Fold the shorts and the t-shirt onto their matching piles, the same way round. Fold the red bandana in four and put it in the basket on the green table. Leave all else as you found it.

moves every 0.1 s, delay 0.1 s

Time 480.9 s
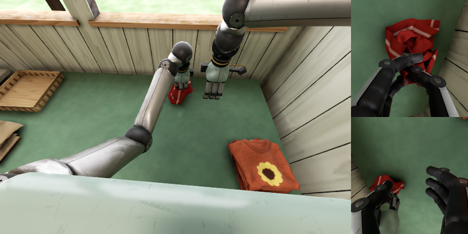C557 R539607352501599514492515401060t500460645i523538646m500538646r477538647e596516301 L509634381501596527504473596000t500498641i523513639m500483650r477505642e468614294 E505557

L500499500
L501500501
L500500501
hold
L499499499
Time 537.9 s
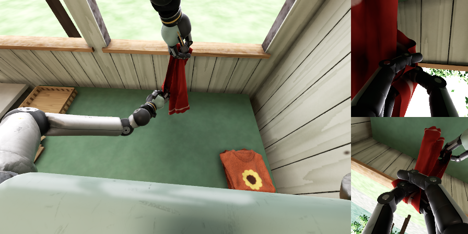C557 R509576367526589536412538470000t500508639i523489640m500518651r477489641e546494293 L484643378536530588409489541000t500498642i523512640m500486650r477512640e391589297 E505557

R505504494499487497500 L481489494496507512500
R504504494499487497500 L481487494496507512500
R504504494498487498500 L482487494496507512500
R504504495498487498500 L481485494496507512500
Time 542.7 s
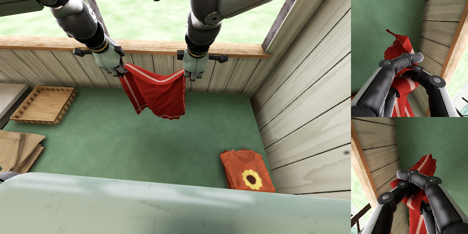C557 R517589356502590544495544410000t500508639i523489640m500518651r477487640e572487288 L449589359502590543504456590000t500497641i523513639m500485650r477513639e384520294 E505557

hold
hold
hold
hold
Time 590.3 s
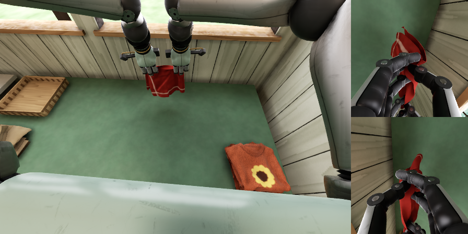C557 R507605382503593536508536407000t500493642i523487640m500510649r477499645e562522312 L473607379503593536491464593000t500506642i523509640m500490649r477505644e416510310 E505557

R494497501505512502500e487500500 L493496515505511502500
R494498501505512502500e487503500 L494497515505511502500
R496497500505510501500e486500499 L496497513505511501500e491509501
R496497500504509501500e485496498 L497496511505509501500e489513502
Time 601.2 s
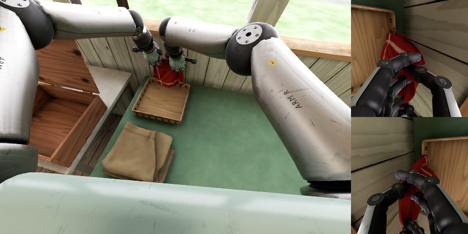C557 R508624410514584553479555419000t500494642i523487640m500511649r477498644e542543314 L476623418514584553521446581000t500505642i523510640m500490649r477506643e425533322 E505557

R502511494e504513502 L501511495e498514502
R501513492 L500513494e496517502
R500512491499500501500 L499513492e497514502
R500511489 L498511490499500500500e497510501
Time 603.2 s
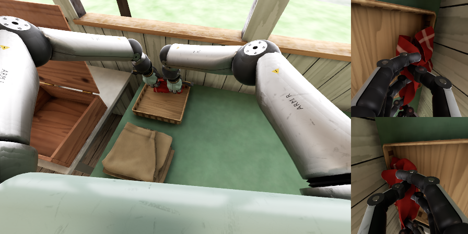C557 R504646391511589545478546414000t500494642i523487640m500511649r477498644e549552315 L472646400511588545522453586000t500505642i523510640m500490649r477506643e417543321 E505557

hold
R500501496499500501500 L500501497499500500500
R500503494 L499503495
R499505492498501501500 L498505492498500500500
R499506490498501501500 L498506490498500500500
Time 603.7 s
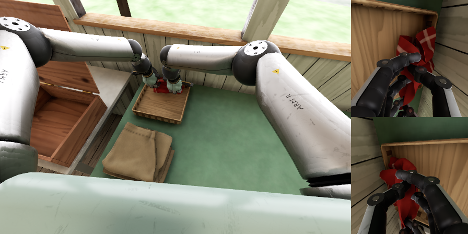C557 R503646390511589544478545414000t500494642i523487640m500511649r477498644e549552316 L471646399511589544523454586000t500505642i523510640m500490649r477506643e416544321 E505557

R498508487497500501500 L497508488497499501500
R498510486497500501500 L497509486497499501500
R498510486497500501500 L497510486497500501500
R498510486497500501500 L497510487497500501500
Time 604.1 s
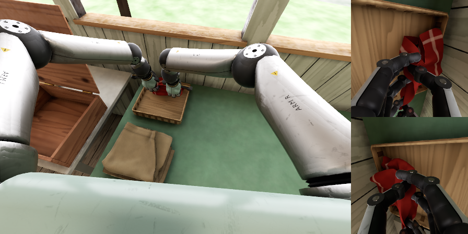C557 R502650386510591540477542412000t500494642i523487640m500511649r477498644e549554316 L470650394510591541522458588000t500505642i523510640m500490649r477506643e415545321 E505557

R497509486496500501500 L497510486496500501500e498511500
R497509485496500501500 L496509486496500501500e496512499
R497509485496500501500 L496509486496500501500
R498510485496500501500 L497509485496500501500
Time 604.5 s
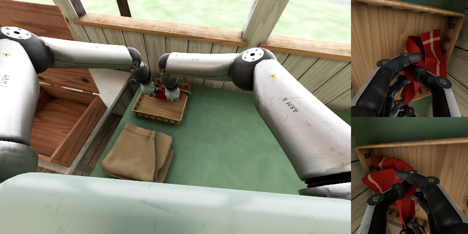C557 R500655380509593535476536410000t500494642i523487640m500511649r477498644e549557315 L468655388509593536523463590000t500505642i523510640m500490649r477506643e413548320 E505557

R499509486496501501500 L498510486496500501500
R499510487496501501500 L498511488496500501500
R499511489496500501500 L498511490495500501500
R499512492495500501500 L498512492495500501500
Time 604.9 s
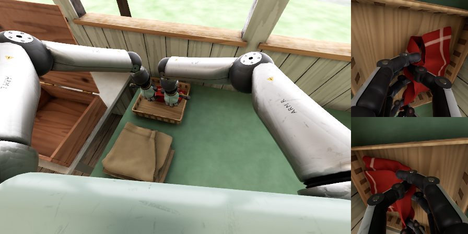C557 R499659375508595530475531408000t500494642i523487640m500511649r477498644e549559315 L467660383508595530524469592000t500505642i523510640m500490649r477506643e413550320 E505557

R500512494495500502500 L499512495495500502500
R501510496496500502500 L500511496496500501500
R502508497497500501500 L501508497497500501500
R501505498498500500500 L500505498498500501500
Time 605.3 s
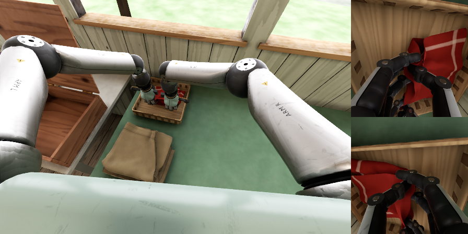C557 R498665372506597523475524406000t500494642i523487640m500511649r477498644e548563315 L466665380506597523524476594000t500505642i523510640m500490649r477506643e416553321 E505557

R501501498499500500500
hold
hold
hold
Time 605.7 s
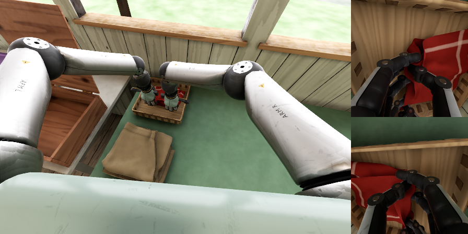C557 R498666372505598521475521406000t500494642i523487640m500511649r477498644e547564314 L466667380506598521525478594000t500505642i523510640m500490649r477506643e417554321 E505557

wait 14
R501500497 L500499496
R500500494 L499499494
R500500493 L499499493500499500500
R500499493 L499499493
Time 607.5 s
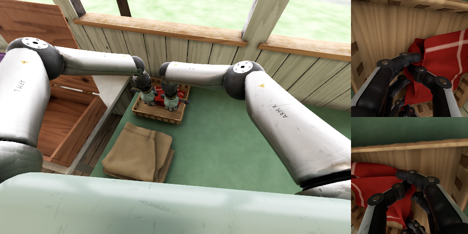C557 R498667371505598521475521406000t500494642i523487640m500511649r477498644e547564314 L466667379506598521525478594000t500505642i523510640m500490649r477506643e416554321 E505557

R500499493 L499500494
R500499493 L499500494
hold
hold
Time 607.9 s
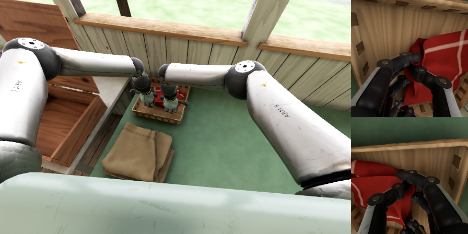C557 R497667369505598521475522406000t500494642i523487640m500511649r477498644e548564314 L465667377506598521524478595000t500505642i523510640m500490649r477506643e415554321 E505557

hold
Rt500516490i500504501m500481491r500495496 L501497499t500485491i500497501m500521490r500504497
R502498498t500501498i500517506m500495496r500509501 L500496499t500500498i500483505m500505495r500489502
R502497498t500483503i500530507m500511498r500524503 L500496499500501501500t500518503i500468506m500487498r500478503
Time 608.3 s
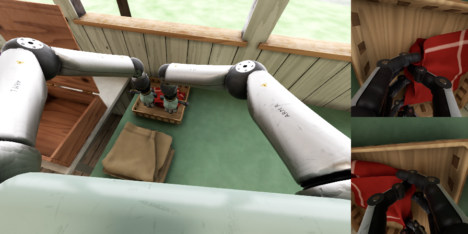C557 R497667368505598521475522406000t500494642i523487640m500511649r477498644e548564314 L465667377506598521524478595000t500505642i523510640m500490649r477506643e415554321 E505557

R501496498t500476503i500533505m500514498r500528502 L501496498t500524503i500465505m500487497r500472503
R501496499t500474504m500519499r500523502 L502496498t500526504i500473503m500482499r500477502
R501496499t500485501i500518501m500512500 L501496498t500515502i500486501r500483501
R501496499m500506500r500505500 L501496498t500507501i500495500m500493500
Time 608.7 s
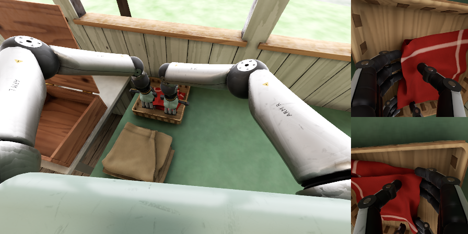C557 R498666368506598521475522406034t500474645i523520646m500525646r477525647e549563315 L465666377505598521525478594032t500526645i523474647m500476647r477479646e415553321 E505557

R500496498t500499500m500501500 L501496498m500498500
R501496498 L501496498
R501496498
R501496498 L501496499
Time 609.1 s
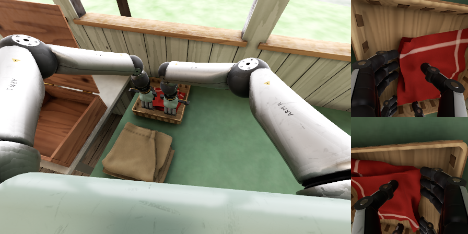C557 R498665368505598521475522406040t500470645i523528647m500528646r477528647e549563315 L465665376505598521525478594040t500530645i523472647m500472647r477472647e414552320 E505557

R500497498 L501496499
R500497498 L500496498
R500496498 L500496498
R501497498
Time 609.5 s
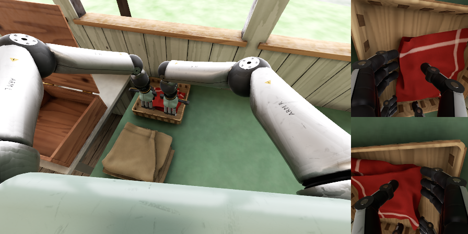C557 R497663368505598521475521406040t500470645i523528647m500528646r477528647e549562315 L465663376505598521525478594040t500530645i523472647m500472647r477472647e414551320 E505557

hold
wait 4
R500499499
hold
R501499499
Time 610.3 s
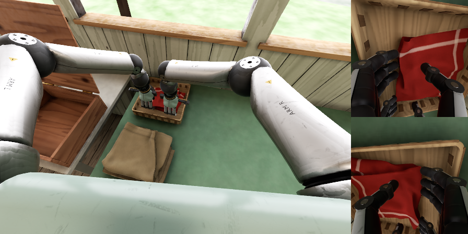C557 R498663368505598521475521406040t500471645i523528647m500528646r477528647e549562315 L465663376505598521525478594040t500530645i523472647m500472647r477472647e414551320 E505557

hold
hold
R501495498 L501496497
R500491497501499500500 L501493496
R500488495 L500488495
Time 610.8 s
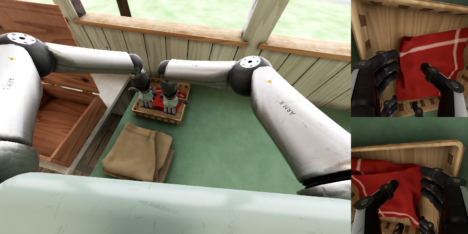C557 R497662368505598521475521406040t500471645i523528647m500528646r477528647e550561315 L465663376505598521525479594040t500530645i523472647m500472647r477472647e413551320 E505557

R500485493 L499485493500499499500
R500482491e504488501 L498483492
R500481490e504486501 L497482491
R501481490 L496482491
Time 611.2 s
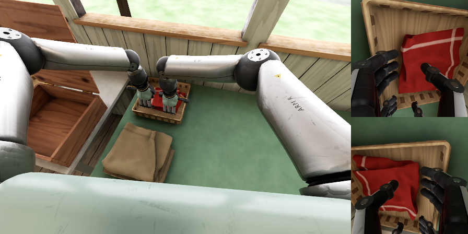C557 R497656365505597522476522406040t500471645i523528647m500528646r477528647e552557316 L464656373506598521524478595040t500530645i523472647m500472647r477472647e410548319 E505557

R502482490 L496481492e494486496
R504481492 L496480494e494487496
R505480493501500500500 L495480495501500500500e492490495
R505480493 L494480495
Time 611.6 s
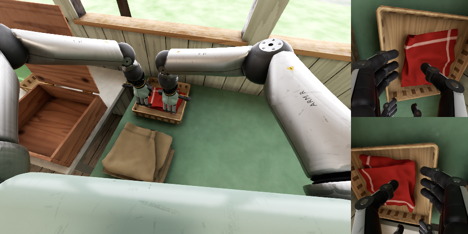C557 R498648361505597522476523406040t500471645i523528647m500528646r477528647e555552316 L462648371506598521524478595040t500530645i523472647m500472647r477472647e406542316 E505557

R506482493501500500500e504486500 L493480496501500500500
R507481494e504478499 L493480497
R508480494501500499500 L493480498501500500500
R508481495e505482498 L493480499
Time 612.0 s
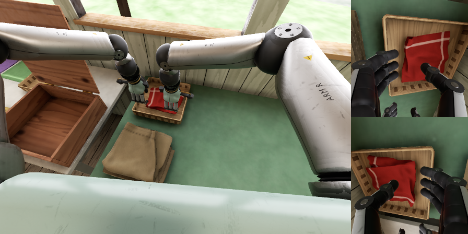C557 R499641359505597524476524406040t500471645i523528647m500528646r477528647e559544316 L459641370506597523524476594040t500530645i523472647m500472647r477472647e401538313 E505557

R509481495e506479497 L492480500501500500500
R510481496501500500500e507481497 L492481500
R510482496e509485497 L492482500501500500500
R511482496e508485497 L491481501
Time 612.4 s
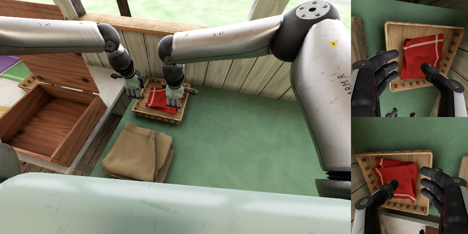C557 R503631358506597525476526406040t500471645i523528647m500528646r477528647e562535315 L455632370507597524524475594040t500530645i523472647m500472647r477472647e397534310 E505557

R511483496501500500500e506482496 L491482501501500500500
R512482496e507481495 L490482502
R512483495 L490484501501500500500
R511485496501500500500 L490485502
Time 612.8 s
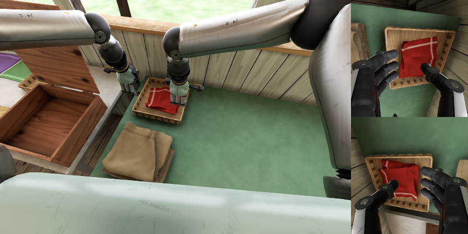C557 R508624357506596527476527407040t500471645i523528647m500528646r477528647e567527313 L450624371507596526524474593040t500530645i523472647m500472647r477472647e394530307 E505557

R510487497e505489496 L492487501
R508490498e501486495 L494490501
R506494498e499489496 L496493500501500500500
R504497498
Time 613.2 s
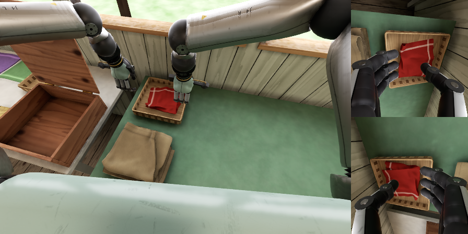C557 R511619356506596527476528407040t500471645i523528647m500528646r477528647e570521311 L447620372507596526524473593040t500530645i523472647m500472647r477472647e391528304 E505557

R502498498 L500498499
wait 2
Lt500499500
Lt500490502i500503502m500503502r500503502
Lt500469502i500507506m500505506r500506506
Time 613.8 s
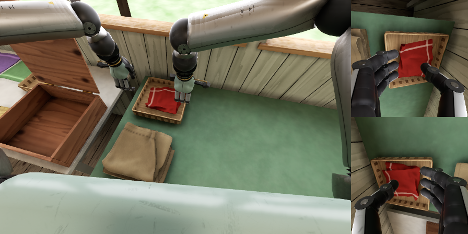C557 R512619356506596527476528407040t500471645i523528647m500528646r477528647e570520310 L446619372507596527524472593040t500530645i523472647m500472647r477472647e390528303 E505557

Lt500449495i500512508m500510509r500510508
Lt500438483i500515506m500519506r500519505
Li500515503m500514503r500514503
Lt500470484m500509500r500509501
